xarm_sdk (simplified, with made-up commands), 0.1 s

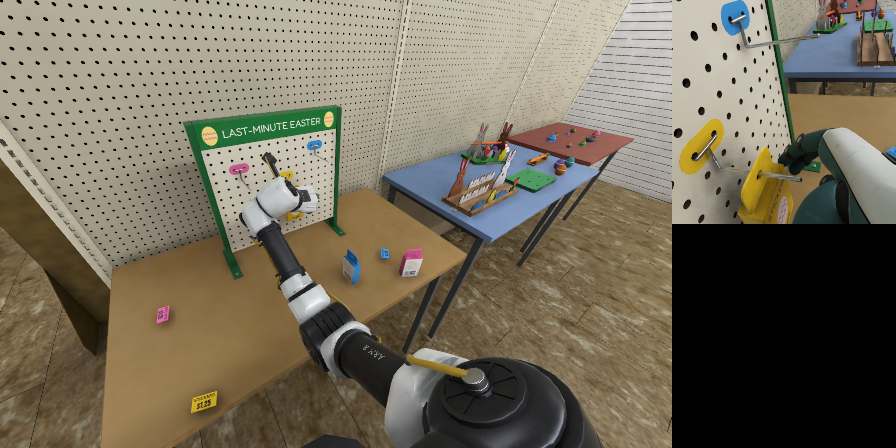R 654 -398 1020, 70 -7 -71, -12 -99 -1, 71, tips 15 4 125, 24 90 125, 7 90 125, -10 40 64, -22 39 58. Base. Head -41 35. Camera 85 -61 1438, 59 -53 -61, -65 -76 3
arm.set_servo_cartesian([653.5, -398.1, 1019.7, -178.9, -44.5, -7.4])
arm.set_gripper_position(632)
arm.move_thumb(14.7, 3.8, 124.6)
arm.move_index(24.1, 90.1, 125.4)
arm.move_middle(6.7, 90.3, 125.4)
arm.move_ring(-9.7, 40.0, 64.0)
arm.move_little(-21.5, 39.2, 57.7)
base.move(0.0, 0.0, 0.0)
head.move(-40.7, 35.0)

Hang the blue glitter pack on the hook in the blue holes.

arm.set_servo_cartesian([635.1, -395.7, 1018.7, -178.9, -44.5, -7.5])
arm.move_thumb(14.8, 3.9, 124.7)
arm.move_index(24.0, 90.8, 125.4)
arm.move_middle(6.7, 90.8, 125.5)
arm.move_ring(-9.7, 40.0, 65.4)
arm.move_little(-21.5, 39.2, 59.7)
